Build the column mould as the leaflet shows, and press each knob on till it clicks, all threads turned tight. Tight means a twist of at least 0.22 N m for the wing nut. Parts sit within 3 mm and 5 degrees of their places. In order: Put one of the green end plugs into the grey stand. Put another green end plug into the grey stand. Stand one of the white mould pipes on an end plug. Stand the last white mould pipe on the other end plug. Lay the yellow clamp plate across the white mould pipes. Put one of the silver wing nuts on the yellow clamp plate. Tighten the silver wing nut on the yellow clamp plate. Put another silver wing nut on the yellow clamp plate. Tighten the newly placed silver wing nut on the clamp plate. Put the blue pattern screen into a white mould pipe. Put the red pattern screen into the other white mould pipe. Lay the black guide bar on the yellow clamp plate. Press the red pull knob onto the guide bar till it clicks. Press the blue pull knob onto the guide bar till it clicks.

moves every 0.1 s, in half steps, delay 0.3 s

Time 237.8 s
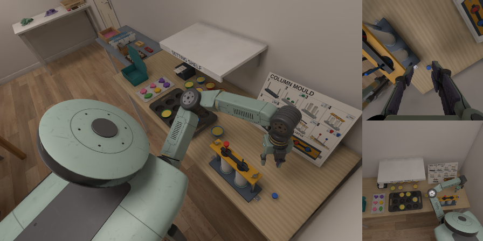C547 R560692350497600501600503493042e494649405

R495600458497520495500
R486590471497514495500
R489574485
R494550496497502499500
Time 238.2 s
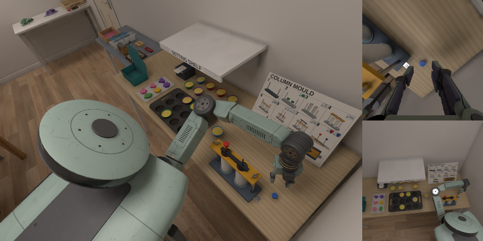C547 R564711339499600501598501478042e503658403

R497524499
hold
hold
hold
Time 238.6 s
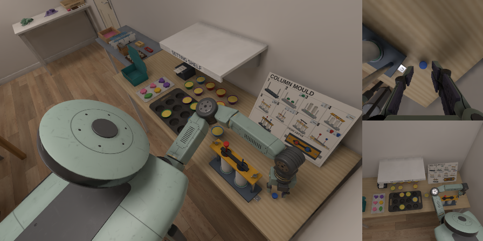C547 R563722337500600500597500475042e503663405

R502516499
R503532496
R503540496
R501538497
R499534498
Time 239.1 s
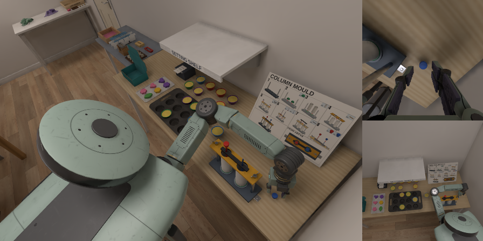C547 R563724337500600500597500475042e504664405

R500530500
R500518500
R500506500
hold
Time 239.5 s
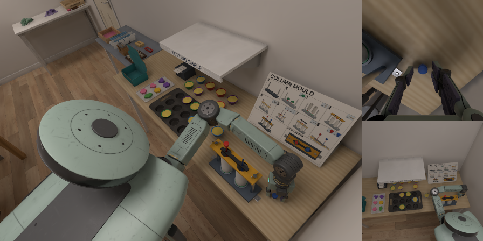C547 R563732336500600500597500475042e505667406

hold
R500500500500500500460
R500500500500500500460
R500500500500500500460
R500500500500500500461
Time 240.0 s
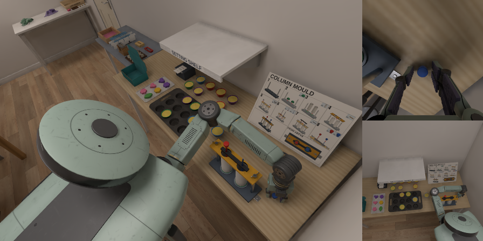C547 R563733336500600500597500475042e505667406

hold
hold
hold
hold
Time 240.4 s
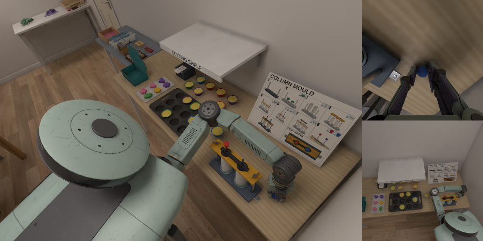C547 R563733336500600500597500475022e505667406

R500484500
R500458500e498486496
R502426504e495472494
R504402509501496502500e491460491
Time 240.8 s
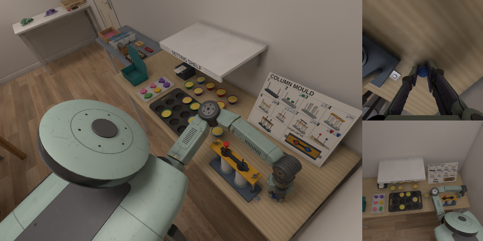C547 R563733336500600500597500475021e505667406

R502388514501494502500
R498386519501490502500
R487386524501488502500
R474392528500488500500
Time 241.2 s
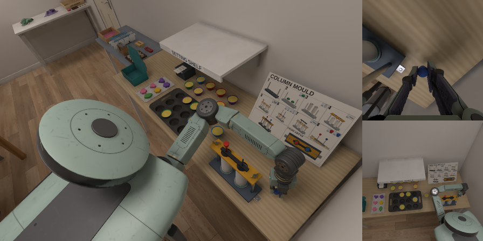C547 R564717337500600500597500477021e503660404

R459394531500488500500e453456509
R447402532500488500500e449462513
R436412533500488500500e441464515
R426416535501488502500e433466517
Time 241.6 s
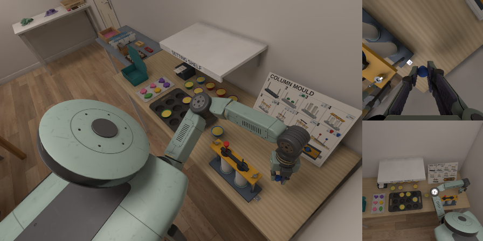C547 R560693342500600500599500484021e495649404

R422422535501488502500e430470516
R420426536501488502500e430476516
R428448530501490502500e441486515
R445474524501492502500
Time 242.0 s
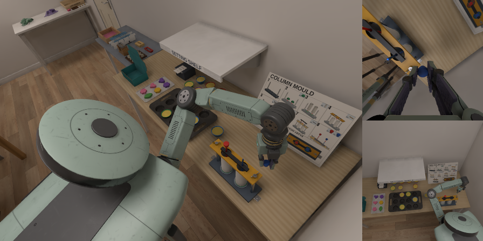C547 R546675349501600500600499493021e481642408

R465506515501494502500
R480532509
R493538503
hold
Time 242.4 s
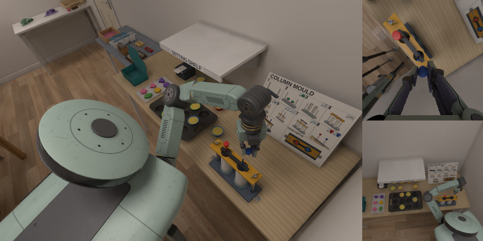C547 R533665354501600500600499500021e471640411

R500506500
hold
hold
R500512500
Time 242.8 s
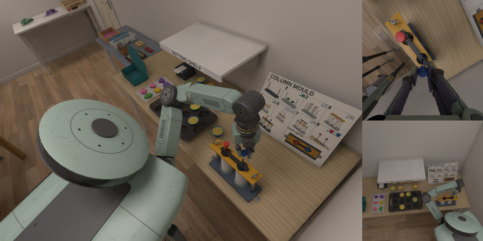C547 R531671355500600500600500500021e469642412

R499526498
R500534500
R500532500
R500524500e503516510
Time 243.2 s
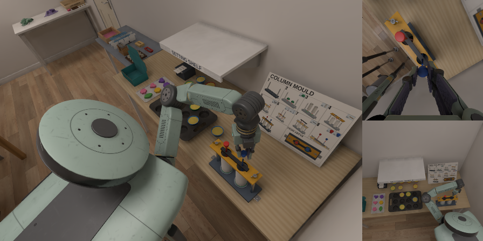C547 R531673355500600501600500500021e469643413

R500518500
R500516500
R500514500
R500510500
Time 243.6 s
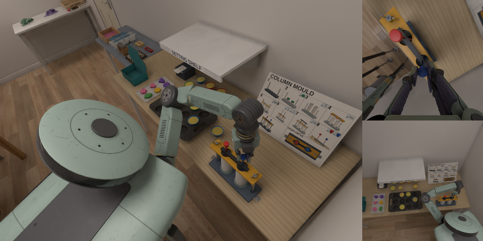C547 R531679355500600500600500500021e469646415

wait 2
R500512500
R500520500
R501524502
R501528502
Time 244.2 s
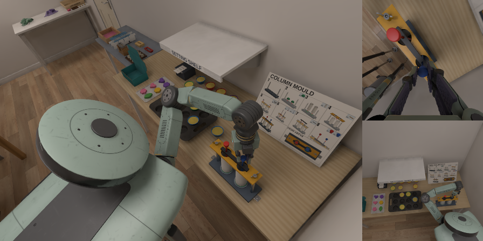C547 R531680355500600500600500501021e469646415

hold
R501524502
R501514502
R501504502
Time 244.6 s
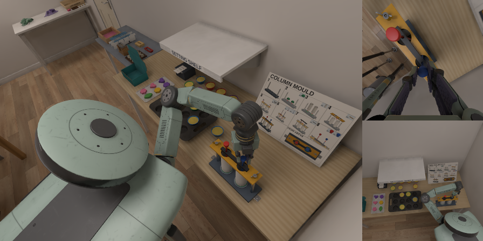C547 R531681355501600500600499501022e469647415

hold
R500504500
hold
hold
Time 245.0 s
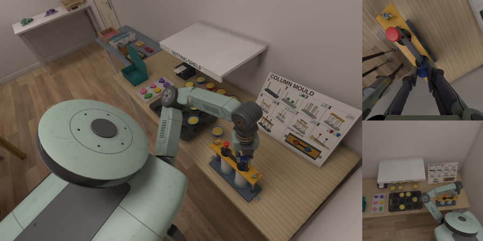C547 R531681355501600500600499501021e469647415

R500504500500500500539
hold
hold
hold
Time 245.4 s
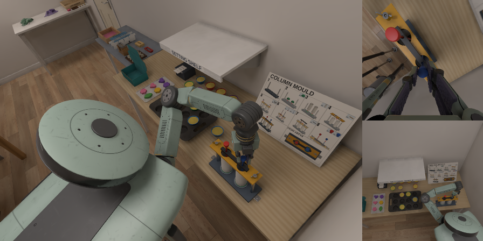C547 R531681355501600500600499501021e469647415

R500498500
hold
hold
hold
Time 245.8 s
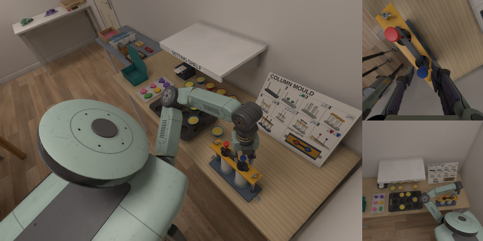C547 R531682355501600500600499501049e469647415

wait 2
R500498500
R500480500
R497462499
R489448496e499482489
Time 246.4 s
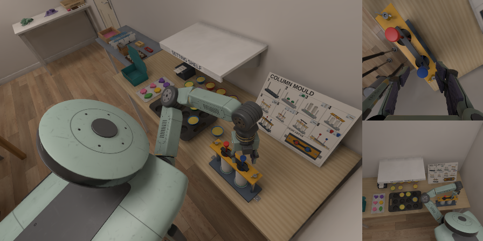C547 R531681355501600500600499501060e469647415

R476444492e495480489
R462440485e485476487
R451440481e478472486
R455450484e481478489
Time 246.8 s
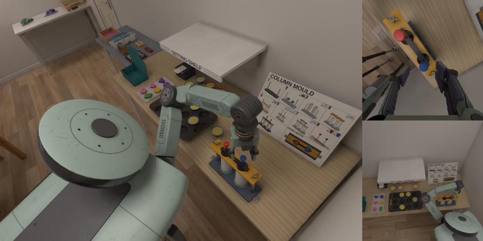C547 R529672354501600500600499501060e468643413

R466464490
R482482495499500503500
R495494498
R500500500
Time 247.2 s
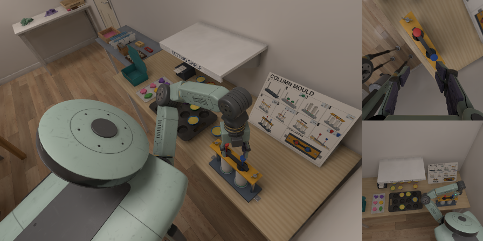C547 R520661351501600500600499501060e464638411

hold
hold
hold
hold
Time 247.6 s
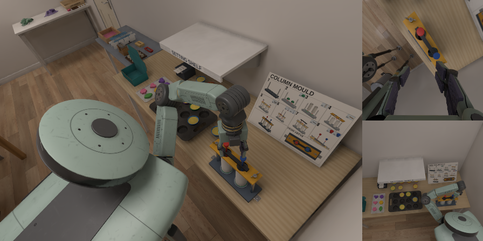C547 R519660351500600500600500501060e464638411

hold
hold
hold
hold
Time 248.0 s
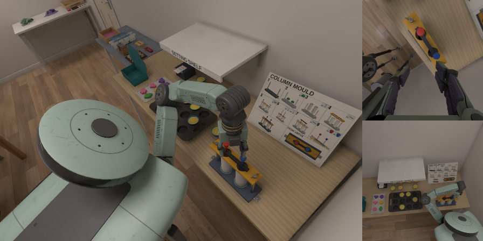C547 R519660351500600500600500501060e464638411

hold
hold
hold
hold
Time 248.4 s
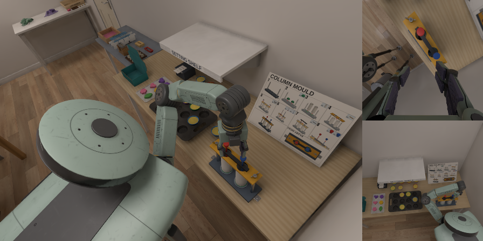C547 R519660351500600500600500501060e464638411

done
